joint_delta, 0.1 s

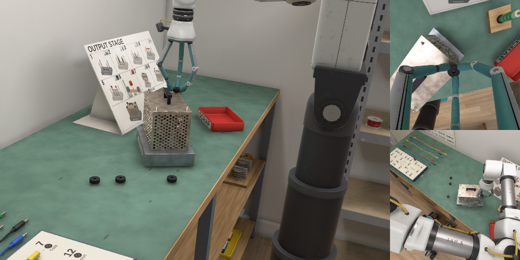R joints 45 67 -54 100 -108 87 -16, 457 -362 176, 0 -1 -100, -72 -69 0, 19, tips 0 -18 198, 12 5 198, -13 9 198. Torso joints 541. Base. Camera 8 906 560, 27 -89 -36, -94 -32 9

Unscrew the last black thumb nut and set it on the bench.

R512506480507506490158485t500517494i479488491m519486491 B500500500
